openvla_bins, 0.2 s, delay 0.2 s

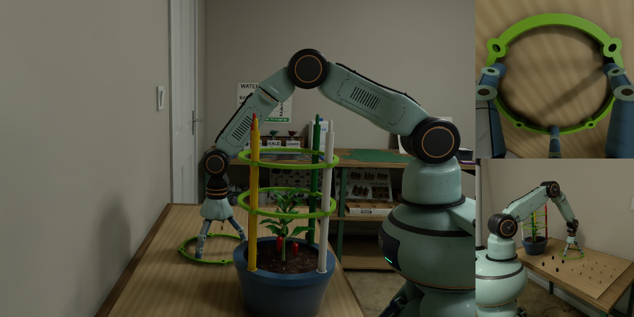R -63 255 1173, -2 98 19, 48 17 -86, 142, tips 0 -87 143, 75 43 144, -75 43 143. Base. Camera 1257, 2 -98 -19

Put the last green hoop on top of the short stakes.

132 91 122 128 126 128 255 128 127 128 128 128 128 128 128 128 128 128 128
